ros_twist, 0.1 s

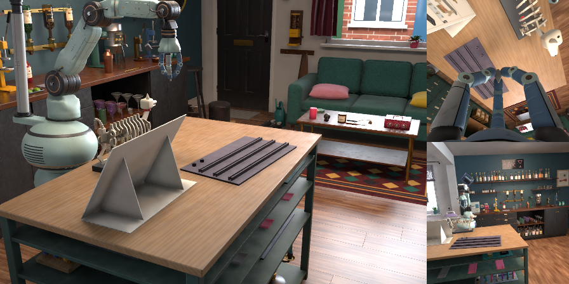R 15 -565 369, 0 0 -100, 90 43 0, 11, tips 0 -13 147, 12 7 147, -12 8 146. Base. Camera -1505 -1522 683, 85 42 -32, 45 -89 0

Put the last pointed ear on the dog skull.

twist: {linear: {x: 0.061, y: 0.179, z: 0.124}, angular: {x: 0.02, y: -0.01, z: 0.05}}
gripper: {position: 0.000}
thumb: {thumb_x: 0.000, thumb_y: 0.000, thumb_z: 0.000}
index: {index_x: 0.000, index_y: 0.000, index_z: 0.000}
middle: {middle_x: 0.000, middle_y: 0.000, middle_z: 0.000}
cmd_vel: {linear: {x: 0.000, y: 0.000}, angular: {z: 0.00}}
